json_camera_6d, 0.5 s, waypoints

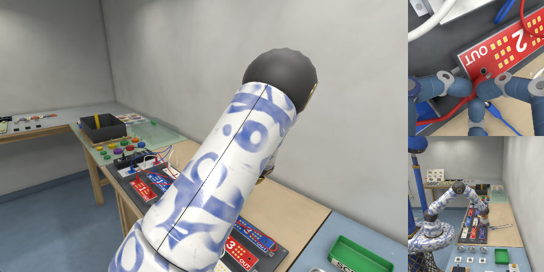R 68 251 714, -37 69 62, 26 -56 78, 8, tips 0 -13 133, 9 5 130, -11 7 133. Base. Camera 538, 1 -93 -37
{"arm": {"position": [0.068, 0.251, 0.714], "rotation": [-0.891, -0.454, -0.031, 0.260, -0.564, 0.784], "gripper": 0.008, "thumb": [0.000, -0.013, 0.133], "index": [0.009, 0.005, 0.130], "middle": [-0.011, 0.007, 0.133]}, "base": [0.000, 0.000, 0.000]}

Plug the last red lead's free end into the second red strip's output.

{"arm": {"position": [0.068, 0.223, 0.703], "rotation": [-0.891, -0.453, -0.031, 0.260, -0.563, 0.784], "gripper": 0.000, "thumb": [0.000, -0.009, 0.129], "index": [0.009, 0.005, 0.132], "middle": [-0.006, 0.000, 0.128]}, "base": [0.000, 0.000, 0.000]}
